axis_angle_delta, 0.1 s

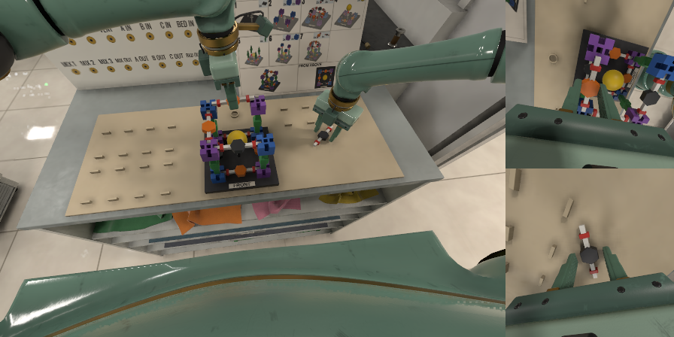R 479 -272 909, 1 -1 -100, -75 -66 0, 44. L 487 -1 1062, 0 -8 -100, -100 -3 0, 28. Base. Camera 119 -8 1390, 47 -5 -88, -11 -99 0

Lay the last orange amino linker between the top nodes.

right position: 0.0 0.1 -0.7; rotation: 0.11 -0.97 0.20 0.1
left position: 0.0 0.2 -1.1; rotation: 1.00 -0.09 0.00 1.5; gripper: 0.0
base: 0.0 0.0 0.0
